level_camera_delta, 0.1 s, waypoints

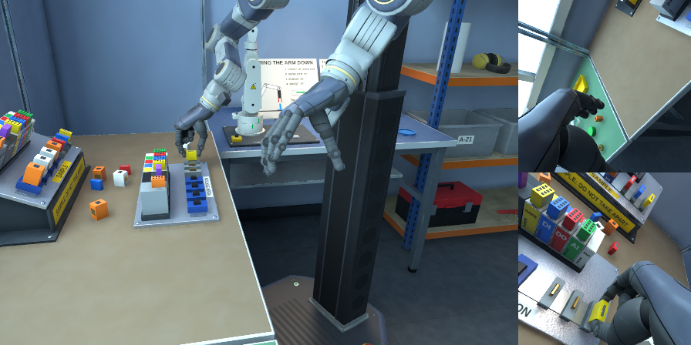R -181 391 1012, 0 100 -1, -98 0 -20, 12, tips 14 27 124, 15 63 125, 7 45 63, -10 43 56, -22 42 51. L 80 241 577, 7 92 -38, 98 0 19, 96, tips 15 12 123, 21 -106 124, 4 -106 125, -13 -107 122, -28 -104 102. Base. Camera 1244, 1 40 91, 100 -3 0

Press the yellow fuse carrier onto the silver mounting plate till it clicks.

R500509500500499500488t505535485i506467483m500500500r500499500l501499501 L500500500501500500500 B500500500
